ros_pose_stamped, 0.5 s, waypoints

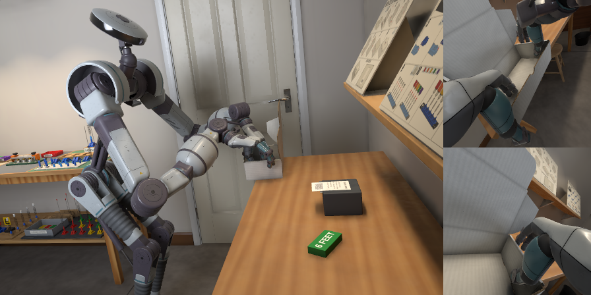R 677 -65 63, 42 -10 -90, 75 -51 41, 56, tips 13 18 152, 32 93 154, 6 97 155. L 604 157 27, -8 -3 -100, -82 58 5, 100, tips 21 2 153, 30 -118 155, 6 -120 154. Base. Camera 872 -1488 495, -24 94 -23, 97 22 -13
right_pose: {position: {x: 0.6768, y: -0.0650, z: 0.0633}, orientation: {x: 0.854, y: 0.471, z: 0.165, w: 0.148}}
right_gripper: {position: 0.0565}
right_thumb: {thumb_x: 0.0133, thumb_y: 0.0178, thumb_z: 0.1522}
right_index: {index_x: 0.0325, index_y: 0.0927, index_z: 0.1545}
right_middle: {middle_x: 0.0057, middle_y: 0.0966, middle_z: 0.1546}
left_pose: {position: {x: 0.6039, y: 0.1573, z: 0.0271}, orientation: {x: 0.460, y: -0.887, z: -0.005, w: 0.043}}
left_gripper: {position: 0.1001}
left_thumb: {thumb_x: 0.0209, thumb_y: 0.0015, thumb_z: 0.1529}
left_index: {index_x: 0.0301, index_y: -0.1176, index_z: 0.1545}
left_middle: {middle_x: 0.0064, middle_y: -0.1203, middle_z: 0.1542}
base: {forward: 0.0000, left: 0.0000, turn_left: 0.000}

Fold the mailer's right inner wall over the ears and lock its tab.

right_pose: {position: {x: 0.6752, y: -0.0709, z: 0.0976}, orientation: {x: 0.851, y: 0.497, z: 0.163, w: 0.048}}
right_gripper: {position: 0.0445}
right_thumb: {thumb_x: 0.0032, thumb_y: 0.0270, thumb_z: 0.1500}
right_index: {index_x: 0.0318, index_y: 0.0953, index_z: 0.1545}
right_middle: {middle_x: 0.0057, middle_y: 0.0969, middle_z: 0.1546}
left_pose: {position: {x: 0.6030, y: 0.1601, z: 0.0135}, orientation: {x: 0.465, y: -0.883, z: -0.027, w: 0.065}}
left_gripper: {position: 0.1002}
left_thumb: {thumb_x: 0.0210, thumb_y: 0.0012, thumb_z: 0.1529}
left_index: {index_x: 0.0301, index_y: -0.1175, index_z: 0.1545}
left_middle: {middle_x: 0.0023, middle_y: -0.1197, middle_z: 0.1567}
base: {forward: 0.0001, left: 0.0001, turn_left: 0.000}
